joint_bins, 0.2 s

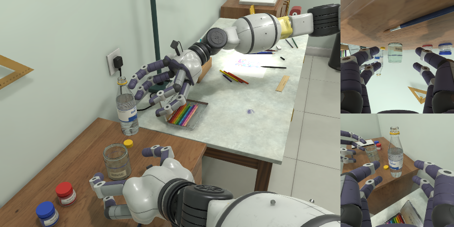R joints 72 10 -76 59 111 -26 45, 986 198 102, 40 85 -34, 91 -42 0, 110, tips 29 -68 235, 29 68 234, -29 68 234, -29 -68 234. L joints -59 111 33 107 -22 -7 28, 850 511 75, 81 -38 -45, 42 91 0, 118, tips 29 72 235, 29 -71 235, -29 -71 235, -29 72 235. Torso joints 585. Camera 463 926 653, 42 -70 -57, -88 -47 -6

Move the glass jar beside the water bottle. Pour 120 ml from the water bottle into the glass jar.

128 123 130 122 128 127 126 112 128 130 128 128 126 128 128 126 128 128 130 128 123 132 133 125 128 127 130 122 128 126 128 128 130 128 128 130 128 128 126 128 128
